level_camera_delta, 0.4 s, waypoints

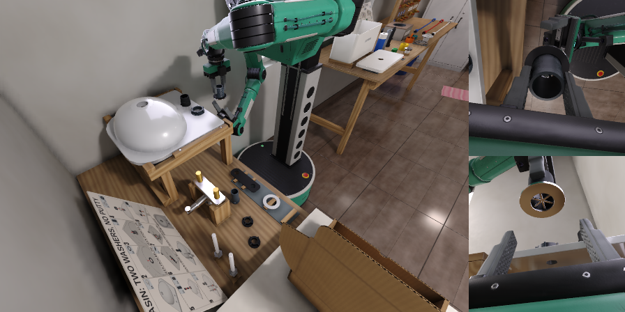R -94 568 915, -32 -90 -30, -68 0 73, 80. L -91 475 916, 0 100 0, 76 0 65, 39. Base. Camera 751, -3 70 71, 100 5 0

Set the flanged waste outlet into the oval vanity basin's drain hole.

R502455500500500500500 L500499500500500500492 B500500500
